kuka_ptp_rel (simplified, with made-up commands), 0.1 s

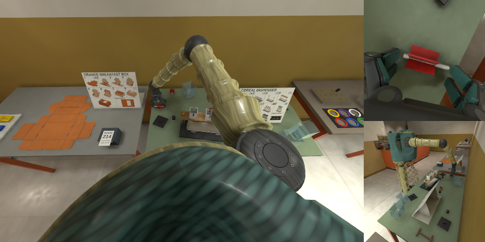R joints 93 25 34 71 -61 -41 66, 842 -283 761, -1 0 -100, 57 82 0, 102. Torso joints 805. Base. Head -34 57. Camera 108 -40 1640, 45 -30 -84, -56 -83 0

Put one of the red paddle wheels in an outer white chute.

PTP_REL {A1 0.00, A2 0.04, A3 0.03, A4 0.00, A5 0.03, A6 -0.02, A7 -0.05}
GRIP(80.4)
